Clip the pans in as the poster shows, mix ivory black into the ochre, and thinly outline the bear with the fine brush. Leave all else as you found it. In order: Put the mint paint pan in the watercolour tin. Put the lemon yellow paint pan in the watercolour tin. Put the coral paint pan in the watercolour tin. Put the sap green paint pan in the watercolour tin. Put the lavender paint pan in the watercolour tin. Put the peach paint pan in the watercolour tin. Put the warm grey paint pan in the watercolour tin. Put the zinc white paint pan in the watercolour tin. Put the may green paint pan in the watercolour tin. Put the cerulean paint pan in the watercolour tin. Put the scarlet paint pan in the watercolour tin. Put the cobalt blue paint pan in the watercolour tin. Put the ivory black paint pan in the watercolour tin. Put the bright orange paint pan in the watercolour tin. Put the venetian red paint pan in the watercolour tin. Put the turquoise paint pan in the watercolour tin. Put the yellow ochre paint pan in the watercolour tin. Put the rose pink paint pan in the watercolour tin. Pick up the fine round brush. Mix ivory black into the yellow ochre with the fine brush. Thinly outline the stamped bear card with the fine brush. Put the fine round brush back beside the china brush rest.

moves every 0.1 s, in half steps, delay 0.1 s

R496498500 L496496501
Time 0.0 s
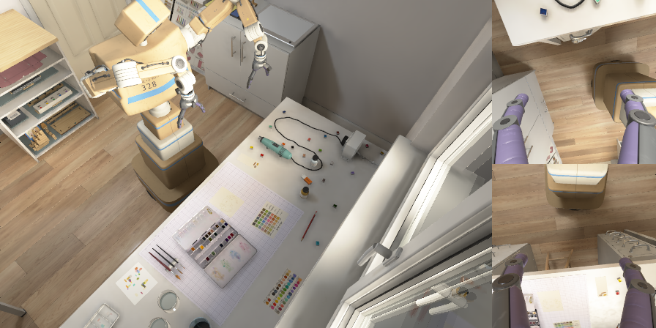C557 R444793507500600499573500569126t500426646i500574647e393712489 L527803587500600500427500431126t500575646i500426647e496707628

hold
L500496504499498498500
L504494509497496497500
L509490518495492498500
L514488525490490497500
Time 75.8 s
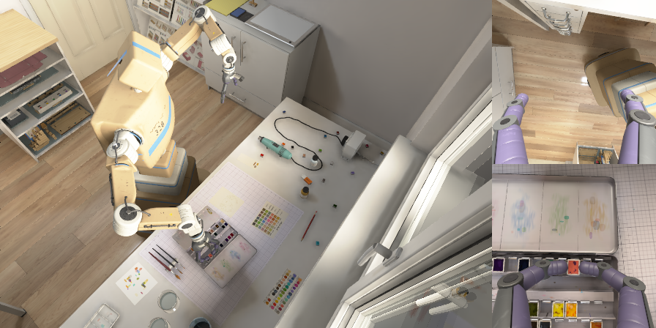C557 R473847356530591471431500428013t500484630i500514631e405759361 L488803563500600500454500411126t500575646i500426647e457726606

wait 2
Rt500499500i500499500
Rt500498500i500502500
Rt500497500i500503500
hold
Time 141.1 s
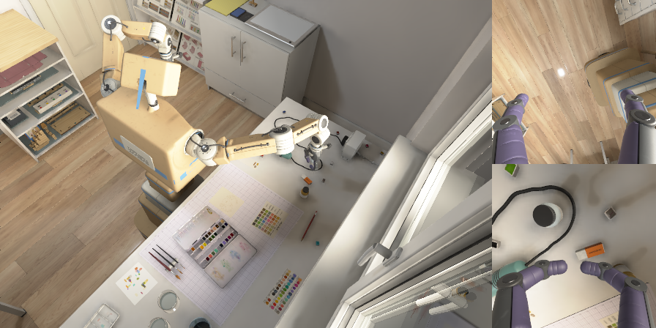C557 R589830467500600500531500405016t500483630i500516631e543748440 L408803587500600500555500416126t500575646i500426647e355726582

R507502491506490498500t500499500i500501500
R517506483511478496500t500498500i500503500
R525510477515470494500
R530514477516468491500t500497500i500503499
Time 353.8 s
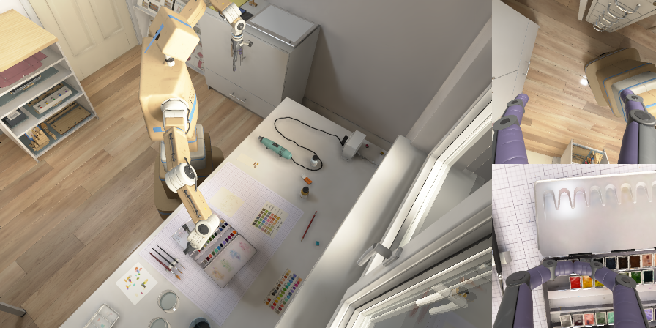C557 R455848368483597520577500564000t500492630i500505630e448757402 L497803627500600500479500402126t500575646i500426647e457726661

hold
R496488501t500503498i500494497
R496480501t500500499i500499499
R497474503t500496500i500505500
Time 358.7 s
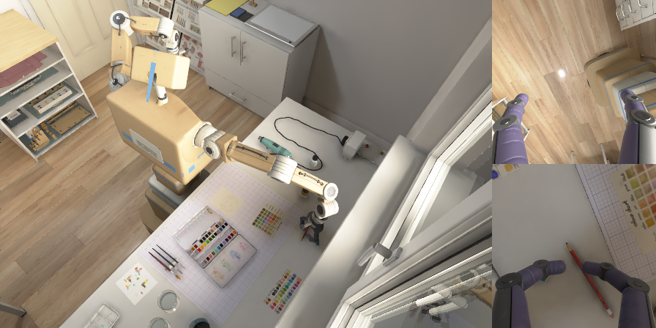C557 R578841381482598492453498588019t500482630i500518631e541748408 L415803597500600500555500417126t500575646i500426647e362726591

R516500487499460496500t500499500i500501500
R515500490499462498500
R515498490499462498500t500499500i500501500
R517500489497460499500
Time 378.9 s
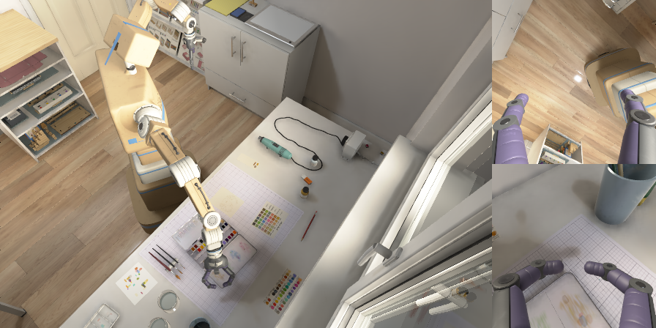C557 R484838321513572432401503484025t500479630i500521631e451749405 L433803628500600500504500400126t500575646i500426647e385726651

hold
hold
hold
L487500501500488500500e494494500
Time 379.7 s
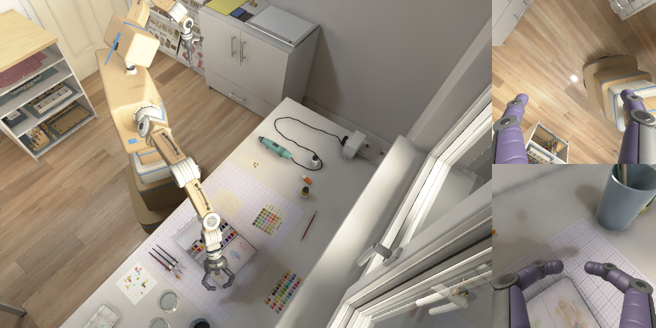C557 R484837320514571431402500480025t500479630i500521631e451750404 L429804628500600500523500403126t500575646i500426647e382724651

L462502502500460500500e473494507
L462502502500460500500e475504512
L463502504500460500500e475500508
L465502503498460501500e473494502
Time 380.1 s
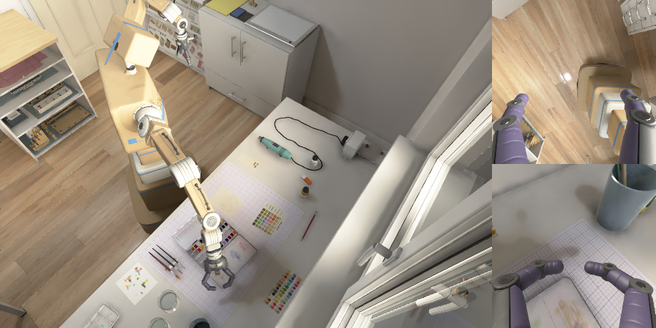C557 R484838320514571431402500480025t500479630i500521631e451750404 L422805629500600501550500413126t500575646i500426647e375722652

L464502501498460501500e474496504
L464504501500460500500
L465504503500460500500
L465502503500460500500
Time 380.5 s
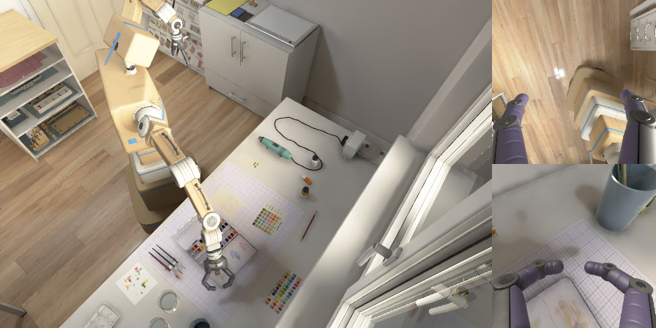C557 R485838320514571431402500480025t500479630i500521631e451750404 L415806629500600500572500431126t500575646i500426647e369722654

L463502504500460500500
L464502501500460500500
L464502501500460500500
L468502502501466502500
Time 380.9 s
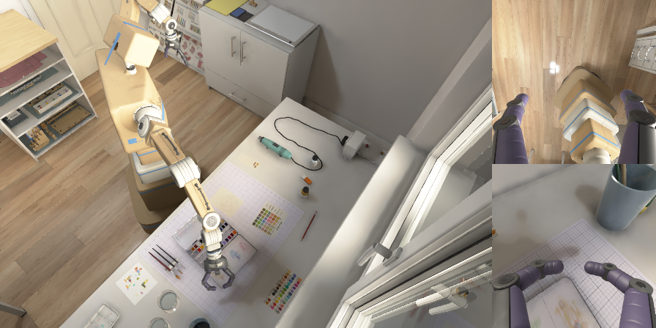C557 R484837320514571431402500480025t500479630i500521631e451750404 L408806629501600500589499455126t500575646i500426647e363725656

L475502503499472503500
L486500501498484501500
hold
hold
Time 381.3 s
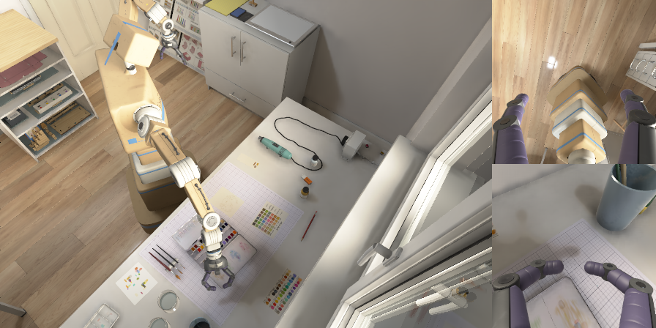C557 R484838320514571431402500480025t500479630i500521631e451751404 L404807629500600500595500470126t500575646i500426647e359727658

hold
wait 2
L495500504
L496500506
hold
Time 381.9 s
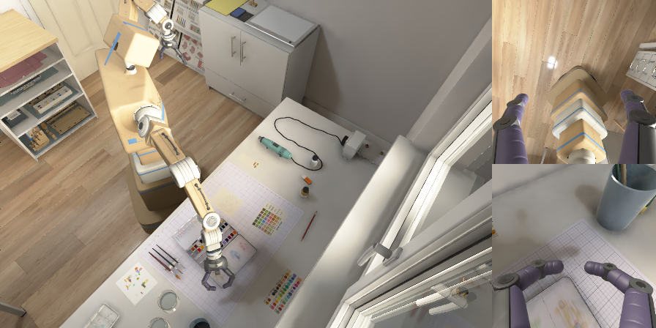C557 R484838320514571431402500480025t500479630i500521631e451751404 L404807630500600500595500470126t500575646i500426647e359727658

hold
hold
B501500500
B505501502
B511502505
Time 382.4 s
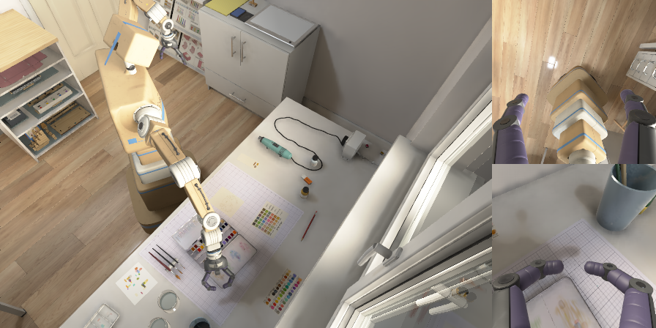C557 R485837320514571431402500480025t500479630i500521631e452751404 L404807630500600500595500470126t500575646i500426647e359727658

B518503509
B526504513
B533505516
B539506519
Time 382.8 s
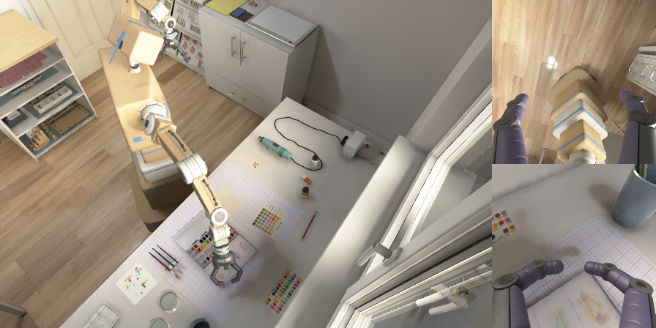C557 R495838326516571432402500478025t500479630i500521631e460750410 L407807634500600500596500472126t500575646i500426647e362727661

B544507521
B548508523
B551508525
B553509526
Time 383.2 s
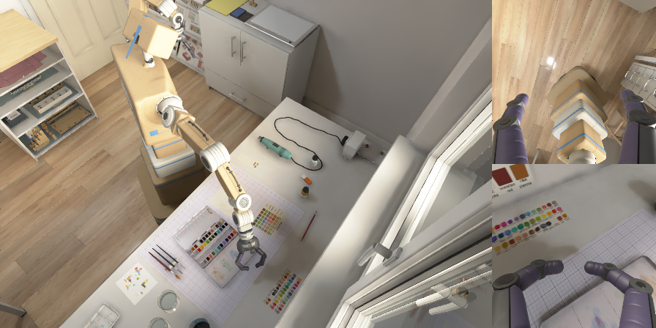C557 R521838343519571432404500472025t500479630i500521631e482750425 L416807645500600500598500478126t500575646i500426647e369727670

B555509526
B554509526
B554509526
B550508524
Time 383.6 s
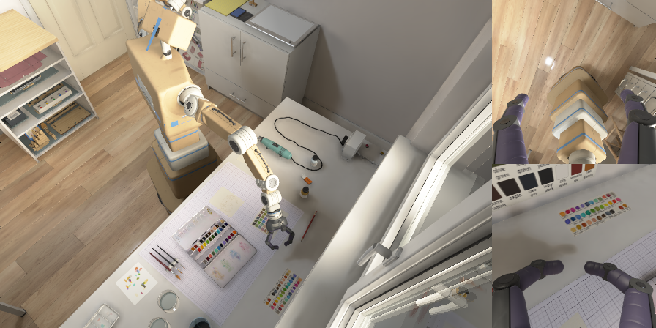C557 R558838370525571434407500464025t500479630i500521631e514750450 L427807662500600500599500486126t500575646i500426647e379728684

B547507523
B543507521
B538506519
B532505515
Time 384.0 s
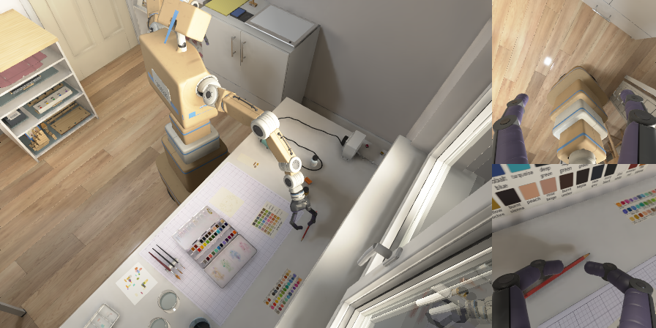C557 R580838389529571436409500459025t500479630i500521631e529751464 L433807674500600500600500492126t500575646i500426647e383727691

B525504512
B517503508
B510501505
B505500503
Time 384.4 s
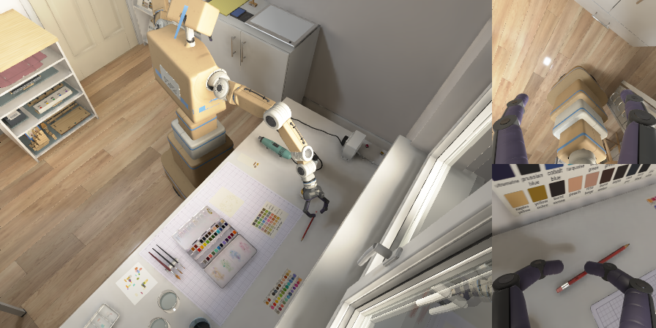C557 R595837403531571437410500456025t500479630i500521631e541751475 L437807682500600500600500495126t500575646i500426647e386727697

B506499503
B512499506
B520498510
R501496504 B527497514
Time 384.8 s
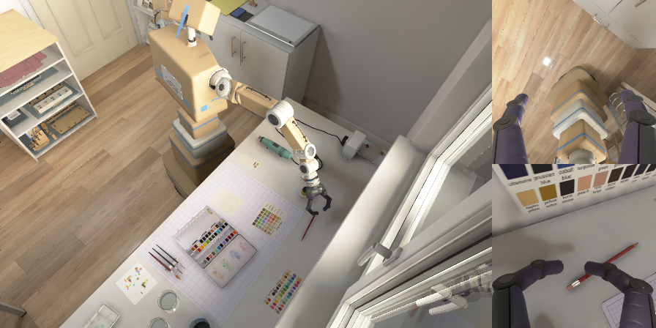C557 R599838406532571437411500455025t500479630i500521631e545751479 L438807683500600500600500497126t500575646i500426647e388727698

B534496517
B540495520
B545495523
B548495524
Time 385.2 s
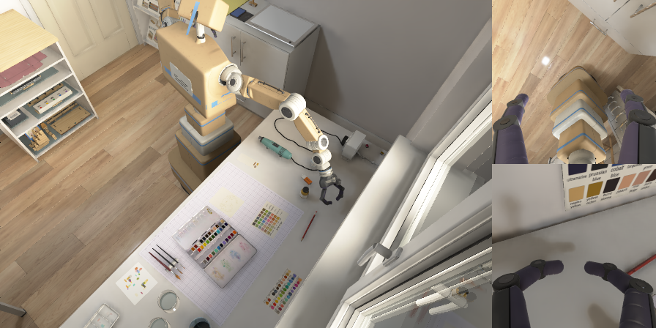C557 R622838423535571439413500450025t500479630i500521631e566751495 L446807691500600500600500502126t500575646i500426647e396727705

B552495526
B554494527
B554494527
B554494527
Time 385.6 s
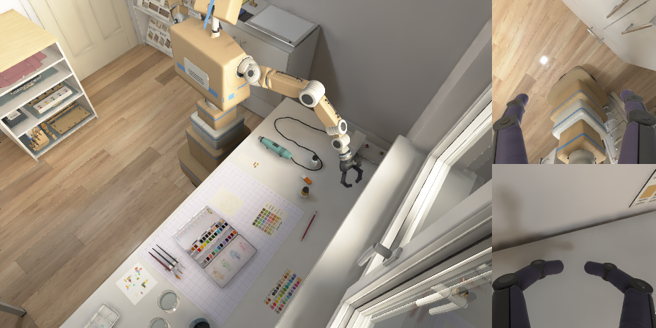C557 R647838446539571442417500445025t500479630i500521631e584751511 L454807702500600500600500509126t500575646i500426647e402727711

B552495526
B550495525
B546495523
B540495520
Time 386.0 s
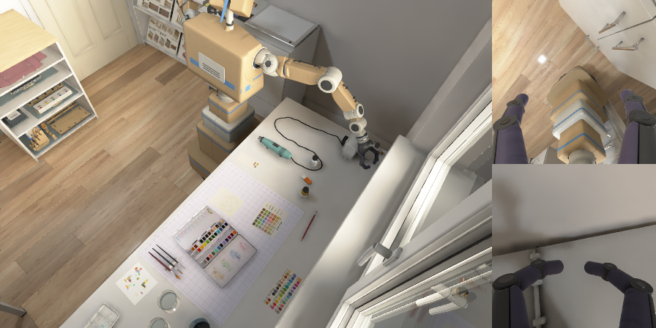C557 R677838476544571445422500438025t500479630i500521631e611751539 L464807716500600500599500517126t500575646i500426647e411728721

B536496518
B529497514
B521498511
B514498507
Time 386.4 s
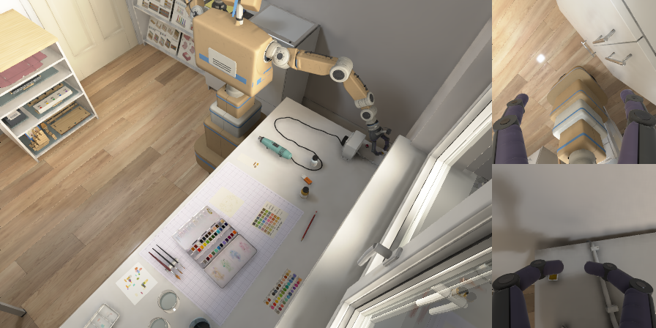C557 R692838493546571447424500435025t500479630i500521631e621751550 L468807723500600500598500521126t500575646i500426647e415728725

hold
hold
hold
hold
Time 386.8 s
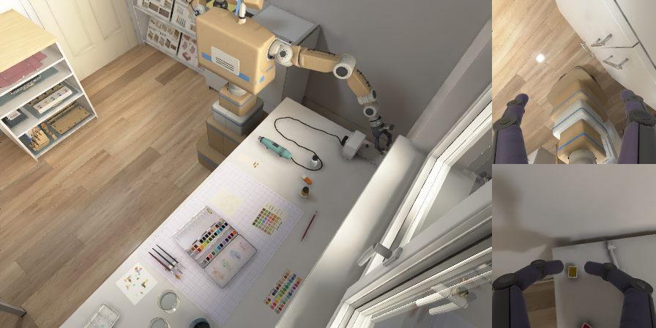C557 R696838498547571448425500434025t500479630i500521631e624751554 L469807725500600500598500522126t500575646i500426647e416727727

hold
hold
hold
R500514500
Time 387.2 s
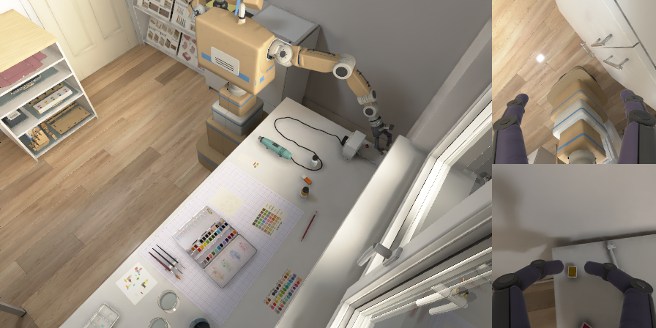C557 R696838498547571447425500434025t500479630i500521631e624751554 L469807725500600500597500522126t500575646i500426647e417727727

R501532502
R501536502
R500528500499500498500
R499512498
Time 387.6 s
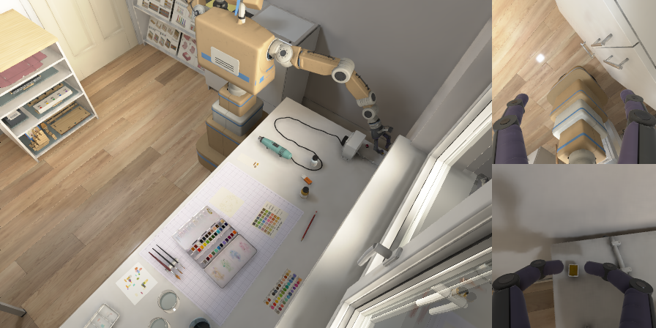C557 R696843499546571447425500434025t500479630i500521631e624756553 L469807725500600500598500522126t500575646i500426647e416727727

hold
Re497504493
hold
hold
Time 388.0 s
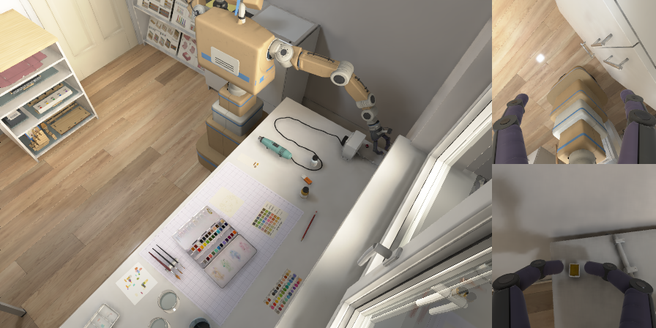C557 R696845498547571447425500434025t500479630i500521631e623759551 L469807725500600500598500522126t500575646i500426647e416727727

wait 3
R498496501
hold
R498496501
hold
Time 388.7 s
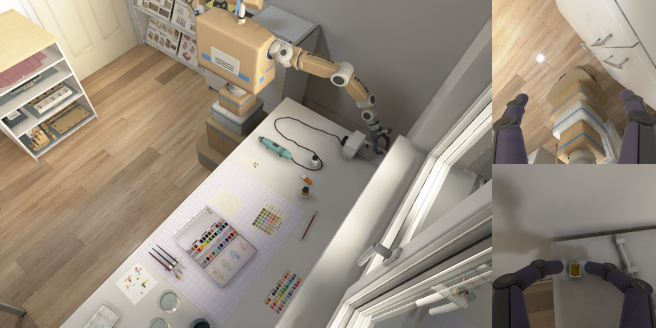C557 R697845498547571447425500434025t500479630i500521631e623759551 L469807725500600500598500522126t500575646i500426647e416727727

hold
R496510500
R494522496e488534481
R493522492e490532485
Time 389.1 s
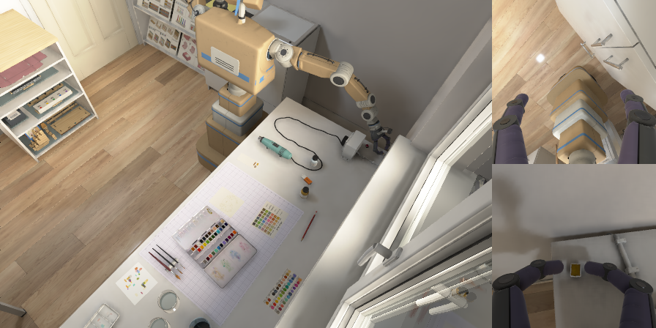C557 R697846499547571447425500434025t500479630i500521631e623760551 L469807725500600500598500522126t500575646i500426647e416727727

R494514496
R496506500
R496500501
hold
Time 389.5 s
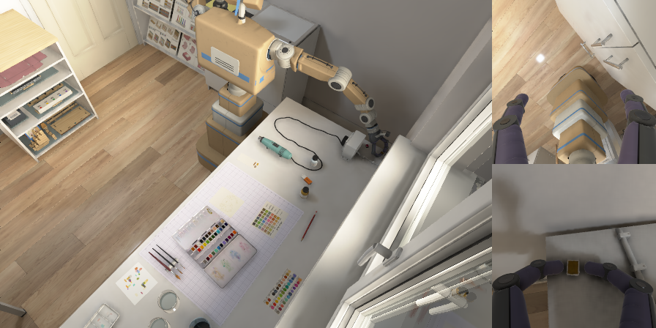C557 R696850498547571447425500434025t500479630i500521631e622765549 L469807725500600500598500522126t500575646i500426647e416727727

Rt500505500i500495500
hold
Rt500505500i500495500
Rt500503500i500495500
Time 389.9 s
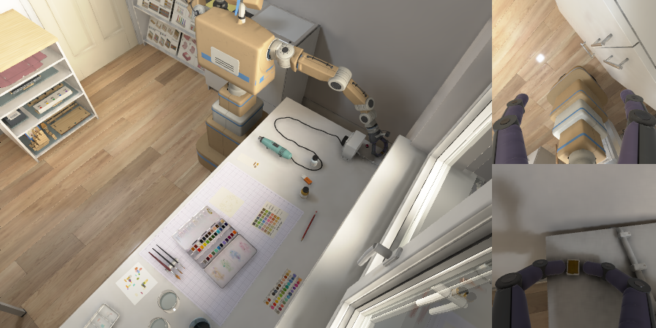C557 R696851498547571447425500434019t500482630i500518631e622765549 L469807725500600500598500522126t500575646i500426647e416727727

Rt500502500i500495500
Rt500502500i500495500
Rt500499499i500498498
Ri500499498
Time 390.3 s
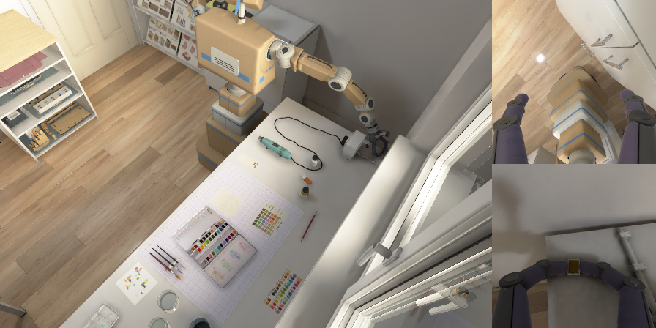C557 R696850498547571447425500434012t500485630i500514632e622765549 L469807725500600500598500522126t500575646i500426647e416727727

hold
Rt500502500i500498500
Ri500498500
hold
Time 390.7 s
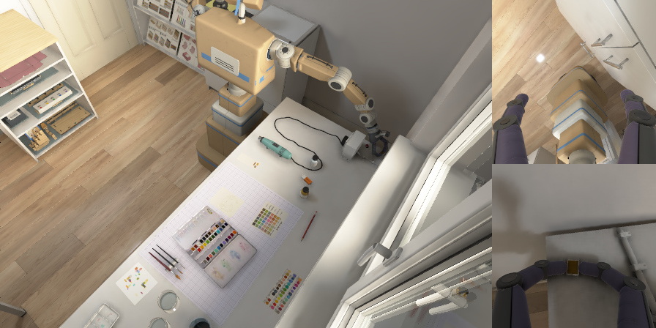C557 R696851498547571447425500434013t500483630i500513630e622765549 L469807725500600500598500522126t500575646i500426647e416727727

hold
hold
hold
R498482501
R499468503
